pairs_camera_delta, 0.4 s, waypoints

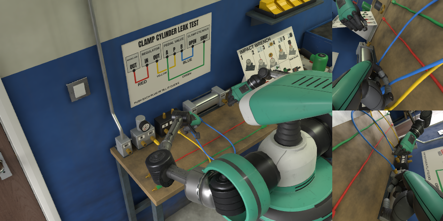R 336 -32 1705, -17 45 88, -87 34 -35, 8, tips 17 31 106, 18 64 108, 6 43 74, -10 40 66, -21 39 60. L 112 98 1645, -20 54 82, -77 42 -47, 0, tips 18 -39 107, 19 -53 109, 7 -46 62, -10 -43 56, -22 -42 50. Base. Camera 1139, -6 -78 -62

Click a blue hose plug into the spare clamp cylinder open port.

R: position x=+0 y=+0 z=+0 grip=+1 thumb thumb_x=+0 thumb_y=+0 thumb_z=+0 index index_x=+0 index_y=+0 index_z=+0 middle middle_x=+0 middle_y=+0 middle_z=+0 ring ring_x=+0 ring_y=+0 ring_z=-1 little little_x=+0 little_y=+0 little_z=+0 | L: position x=-8 y=-4 z=+6 grip=+1 thumb thumb_x=+4 thumb_y=-25 thumb_z=-19 index index_x=+6 index_y=+23 index_z=-19 middle middle_x=+0 middle_y=+0 middle_z=+0 ring ring_x=+0 ring_y=+0 ring_z=+0 little little_x=+0 little_y=+0 little_z=+0 | base forward=+0 left=+0 turn_left=+0.0
